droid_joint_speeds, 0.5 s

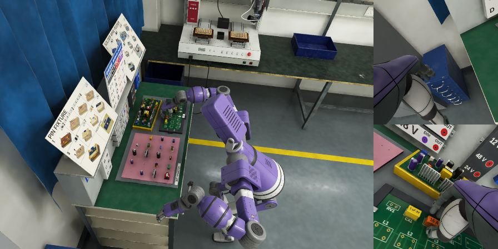R joints 107 83 -74 100 73 -55 28, 539 -436 48, -2 3 -100, 99 -11 -2, 25, tips 15 26 124, 24 67 126, 6 66 125, -10 40 65. L joints 77 104 -22 129 -96 74 -131, 420 380 197, 0 0 -100, -97 -26 0, 96, tips 15 12 123, 21 -106 124, 4 -106 125, -13 -107 122. Torso joints 299. Base. Camera 373 950 1480, 1 -68 -73, -100 -7 6

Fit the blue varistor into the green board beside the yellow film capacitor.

[0.22, -0.14, -0.06, 0.32, -0.19, -0.30, 0.42, 0.73, 0.000, 0.000, 0.000, 0.000, 0.000, 0.000, 0.000, 0.000, 0.000, 0.000, 0.000, 0.000, 0.00, 0.00, -0.01, 0.00, -0.01, 0.00, 0.00, 0.00, 0.000, 0.000, 0.000, 0.000, 0.000, 0.000, 0.000, 0.000, 0.000, 0.000, 0.000, 0.000, 0.002, 0.000, 0.000, 0.000]
